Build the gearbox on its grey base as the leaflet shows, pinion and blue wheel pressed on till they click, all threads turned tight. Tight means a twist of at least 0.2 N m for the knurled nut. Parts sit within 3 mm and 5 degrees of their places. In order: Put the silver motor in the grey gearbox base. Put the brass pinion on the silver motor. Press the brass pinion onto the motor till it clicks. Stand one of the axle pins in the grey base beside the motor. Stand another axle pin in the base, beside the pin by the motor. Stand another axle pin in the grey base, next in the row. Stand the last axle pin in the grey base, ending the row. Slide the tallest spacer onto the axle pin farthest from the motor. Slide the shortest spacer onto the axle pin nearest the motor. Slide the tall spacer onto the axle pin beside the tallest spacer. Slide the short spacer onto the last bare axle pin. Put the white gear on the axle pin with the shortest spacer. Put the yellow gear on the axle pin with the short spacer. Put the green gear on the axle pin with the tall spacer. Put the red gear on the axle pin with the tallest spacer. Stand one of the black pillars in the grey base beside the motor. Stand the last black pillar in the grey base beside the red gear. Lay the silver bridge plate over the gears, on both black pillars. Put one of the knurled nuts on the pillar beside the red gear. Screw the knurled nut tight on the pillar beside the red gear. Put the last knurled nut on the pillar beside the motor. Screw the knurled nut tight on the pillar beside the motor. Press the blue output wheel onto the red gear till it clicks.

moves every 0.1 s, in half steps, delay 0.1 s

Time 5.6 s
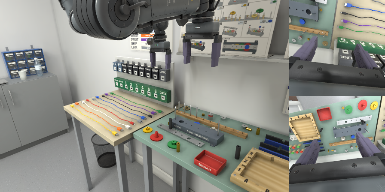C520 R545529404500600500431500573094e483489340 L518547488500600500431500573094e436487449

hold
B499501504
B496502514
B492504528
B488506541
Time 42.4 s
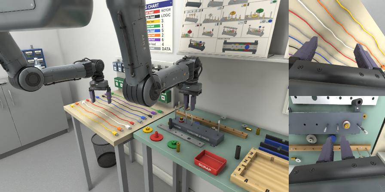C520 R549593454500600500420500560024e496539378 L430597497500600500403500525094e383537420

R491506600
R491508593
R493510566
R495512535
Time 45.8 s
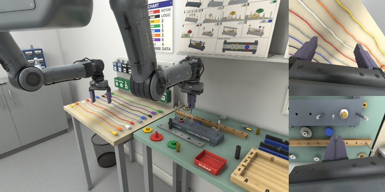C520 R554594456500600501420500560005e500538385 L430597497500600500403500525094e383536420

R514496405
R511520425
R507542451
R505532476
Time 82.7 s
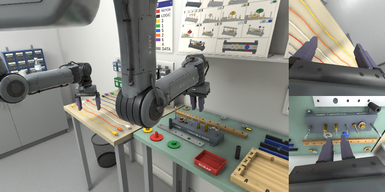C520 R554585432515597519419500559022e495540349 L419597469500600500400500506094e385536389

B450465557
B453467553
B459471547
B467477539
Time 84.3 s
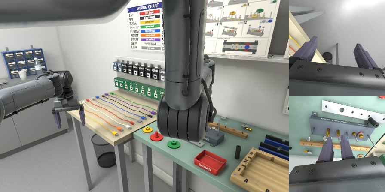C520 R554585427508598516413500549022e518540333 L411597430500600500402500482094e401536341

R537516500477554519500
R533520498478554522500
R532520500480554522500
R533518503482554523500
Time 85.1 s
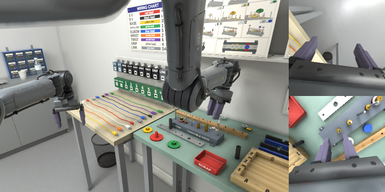C520 R570593428474596494478500597032e524537362 L412597430500600500402500482094e401537341

R533518509498554527500
R532518511502554529500
R535516514504554527500
R535516514507554526500
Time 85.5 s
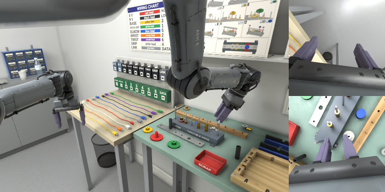C520 R577597430453588510520500598032e528532374 L412597430500600500402500482094e401537341

R538516513509554525500
R540516514512554524500
R539518516515554523500
R541524516518554520500
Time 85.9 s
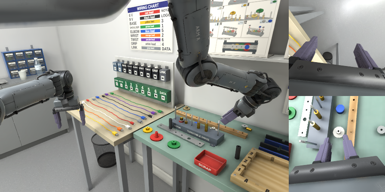C520 R585601433446575538558500582032e536526382 L412597430500600500402500482094e401537341

R540528514519550518500
R525518508513530511500
R509506504504510501500
hold
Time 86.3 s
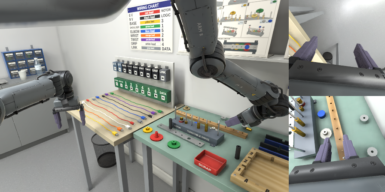C520 R592605436453564561579500561032e544521386 L412597430500600500402500482094e401537341

R498500499
hold
hold
L500504500
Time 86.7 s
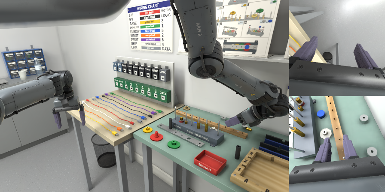C520 R592605436453564561579500561032e543521386 L412597430500600500402500482094e401536341

R500498500e493510501 L500508500e500510500
Re487520506 L500514500e500518500
Re484524507 L500520500e500524500
Re484526507 L500526500e500526500
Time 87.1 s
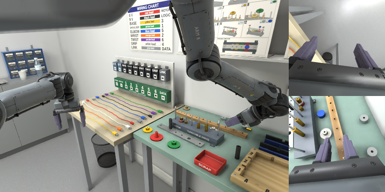C520 R592605436453565560579500561032e542523386 L412599430500600500402500482094e401538341

Re483532506 L500530500e500530500
Re480536507 L500534500e500536500
Re480540507 L500538500e500538500
Re483540506 L500540500e500540500
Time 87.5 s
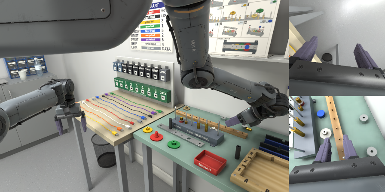C520 R592605436453565560579500561032e538530388 L412607430500600500402500482094e401545341

Re485540505 L500540500e500540500
Re485540505 L500542500e500540500
Re487540506 L500540500e500540500
Re488540504 L500538500e500540500
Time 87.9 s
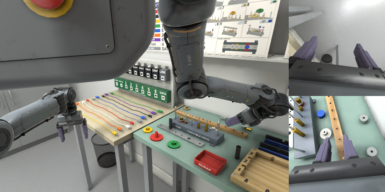C520 R592605436453565560579500561032e534539389 L412616430500600500402500482094e401554341

Re490540503 L500536500e500540500
Re492534503 L500532500e500536500
R500502500e495528502 L500528500e500528500
Re497522501 L500522500e500522500
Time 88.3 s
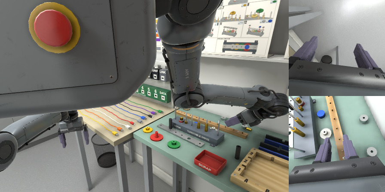C520 R592605436453565560579500561032e531548390 L412623430500600500402500482094e401562341

Re499516502 L500518500e500518500
L500512500e500512500
hold
hold
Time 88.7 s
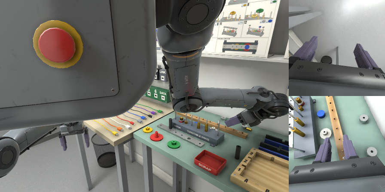C520 R592605436453565560579500561032e530552390 L412627430500600500402500482094e401567341

hold
hold
R533496503
R566492507
R581494507
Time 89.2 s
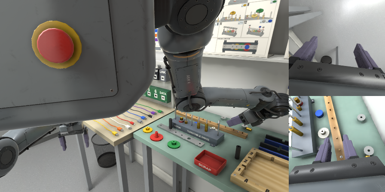C520 R596605436453564560579500561032e533551390 L411627430500600500402500482094e401566341

R579502506
R576516504500500500500
R571520505
R544512503
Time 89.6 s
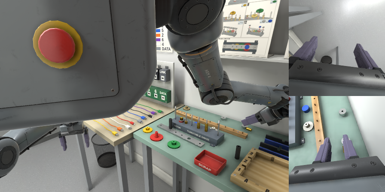C520 R613606438452564560579500562032e553545388 L411627430500600500402500482094e401566341

hold
R497504501
hold
hold
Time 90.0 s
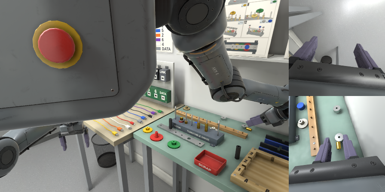C520 R617607438453564560579500562032e561542386 L411627430500600500402500482094e401566341

hold
hold
R498518499
R498534499
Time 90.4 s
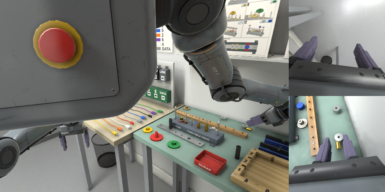C520 R617608438453564560579500562032e560542386 L412627430500600500402500482094e401566341

R501532498500502500500
R503524499
R500516500
R500508500500500500500
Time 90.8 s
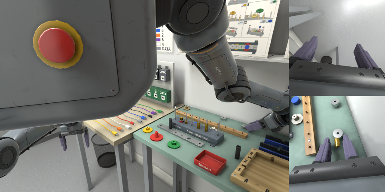C520 R617614438453564561579500561032e564541384 L412627430500600500402500482094e401566341

R501504498
hold
R500500500
R499500502500500500468
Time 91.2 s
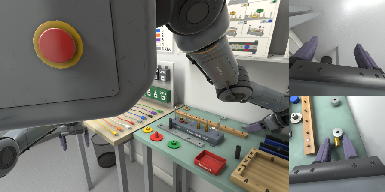C520 R617615437453564561579500561032e564541383 L412627430500600500402500482094e401566341

hold
R500500500
hold
hold
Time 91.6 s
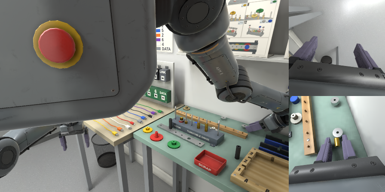C520 R617615438453564561579500561021e564541383 L412627430500600500402500482094e401566341

hold
R500498500
R500490500
R500480500
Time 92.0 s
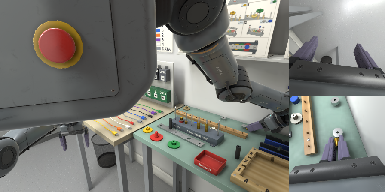C520 R617614438453564561579500561012e564541383 L412627430500600500402500482094e401566341

R500474500
R494474500
R467474502
R436474505
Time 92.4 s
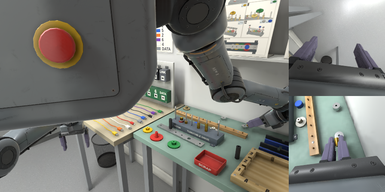C520 R616609437454564561579500561012e560542385 L412627430500600500402500482094e401566341

R413480506
R407488506
R410498505500498500500
R417506503
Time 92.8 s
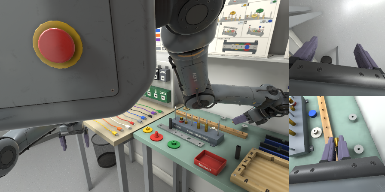C520 R598605439454565561580500561012e540549390 L411627431500600500402500482094e401566341

R447506503
hold
hold
hold
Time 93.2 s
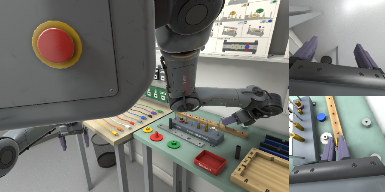C520 R589606439453564561579500561012e529551391 L412627430500600500402500482094e401566341

R498502499
L498498499
Re499490502 L500492500e500492500
R502500501e501482503 L500486500e500484500
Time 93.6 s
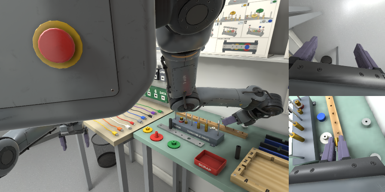C520 R588606439453565560579500561012e528551391 L411626430500600500402500482094e401566341

Re504478500 L499482502e500480500
R500502500e507476499 L500478500e500476500
R501502498e507472499 L500472500e500470500
Re510466497 L500468500e500466500
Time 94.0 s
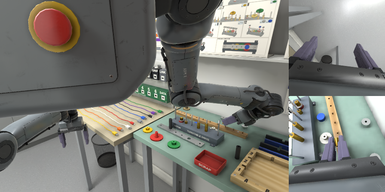C520 R589606439453564560579500561012e529547391 L411622430500600500402500482094e401562341

Re512464498 L500464500e500464500
Re514462497 L500462500e500462500
Re515460495 L500460500e500460500
Re517458496 L500458500e500458500
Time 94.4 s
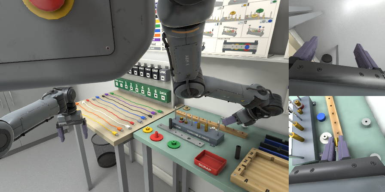C520 R589606439453564561579500561012e532539390 L411613430500600500402500482094e401554341

Re519458495 L500458500e500458500
Re520458493 L500458500e500458500
Re520458493 L502460501e500458500
Re523460492 L500462500e500458500
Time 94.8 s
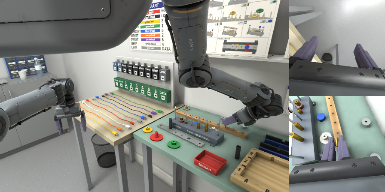C520 R589606439453564560579500561012e536530389 L412604430500600500402500482094e401545341

Re523462490 L500464500e500462500
Re522466489 L500466500e500466500
Re519470490 L500470500e500470500
R500498500e518474492 L500474500e500474500
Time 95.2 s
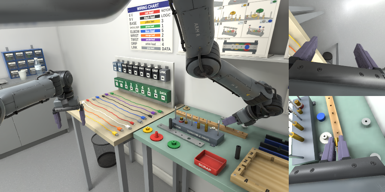C520 R589606439453564560579500561012e543520386 L412595430500600500402500482094e401535341

Re514480493 L500480500e500480500
Re510486496 L500486500e500486500
R501498498 L500490500e500490500
hold
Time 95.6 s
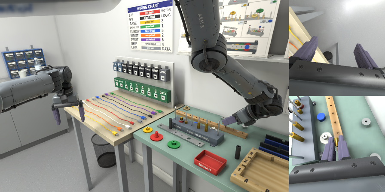C520 R589606439453564561579500561012e546516385 L412592430500600500402500482094e401532341

L500498500
hold
hold
hold
R483488495487480489500
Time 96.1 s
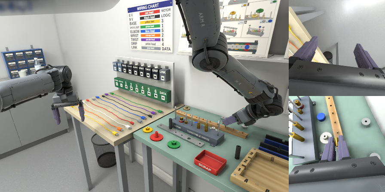C520 R589606439453565560579500561012e546516385 L412592430500600500402500482094e401531341

R465476490475460477500
R457476496473454470500
R460482493476454469500
R462486492478452468500
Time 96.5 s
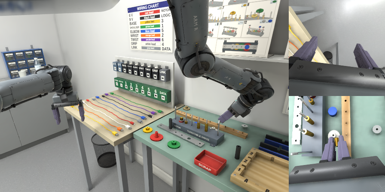C520 R582602438453581535559499581012e535520384 L411592431500600500402500482094e401531341

R464486492482452465500
R464484494486454464500
R465484495489454463500
R469484496491454462500
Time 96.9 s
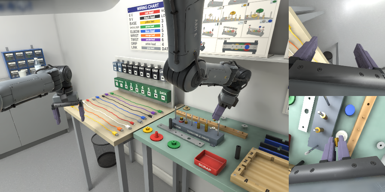C520 R573598436474596506522500597012e525529371 L411592430500600500402500482094e401531341

R470484499496454462500
R470482501500452461500
R469482503503452460500
R471480503507454462500
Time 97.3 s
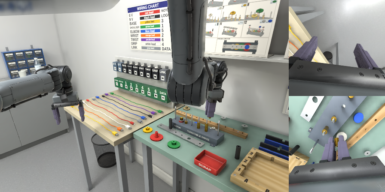C520 R567594436499600500490500600012e526532359 L411592430500600500402500482094e401531341

R472480506510454463500
R468482509513454462500
R466486510517454464500
R466490510520452467500
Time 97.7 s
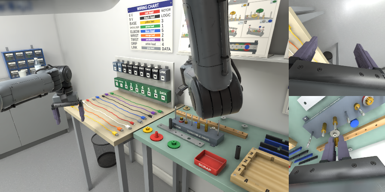C520 R561590438527595513456500590012e536533343 L412592430500600500402500482094e401531341

R465492512523452468500e587470459
R463494513526454472500e596462476
R465496512527456474500e585460493
R475502509520468482500e549472500
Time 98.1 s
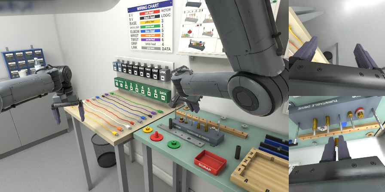C520 R552589440539583541428500569012e555527335 L412592430500600500402500482094e401532341

R486510503510484491500e521488502
R495508502505494498500
hold
hold
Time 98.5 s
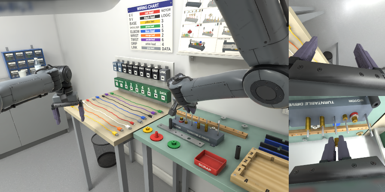C520 R550590441538576552420500560012e562523335 L411592430500600500402500482094e401532341

hold
R497508501
R497516501
R497514501
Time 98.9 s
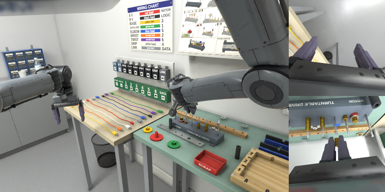C520 R550591441538577552420500560012e562523335 L412592430500600500402500482094e401532341

R500508500
R502504501
hold
hold
